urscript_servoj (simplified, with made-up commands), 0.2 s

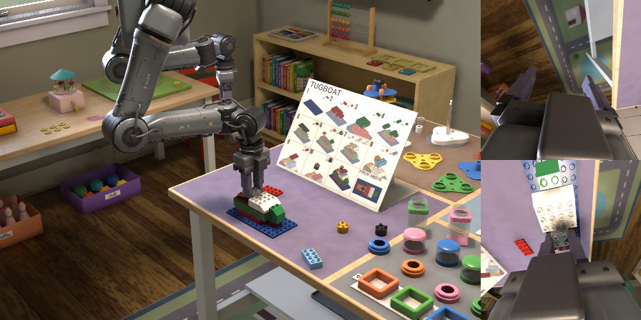R joints -30 10 -19 121 58 -89 21, 223 -240 80, 0 0 -100, -85 -53 0, 31. L joints -33 -2 9 131 19 -99 -27, 233 315 139, 0 0 -100, 0 -100 0, 94. Torso joints 625. Base. Camera -49 -1819 952, 14 89 -44, 99 -17 -3
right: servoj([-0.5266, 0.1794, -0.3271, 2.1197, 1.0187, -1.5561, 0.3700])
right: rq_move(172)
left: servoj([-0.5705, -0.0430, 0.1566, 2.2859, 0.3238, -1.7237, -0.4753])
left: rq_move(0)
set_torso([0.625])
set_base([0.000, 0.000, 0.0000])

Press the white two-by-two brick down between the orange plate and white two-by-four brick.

right: servoj([-0.5307, 0.1546, -0.3085, 2.1079, 1.0133, -1.5409, 0.3476])
right: rq_move(255)
set_base([0.000, 0.000, 0.0003])
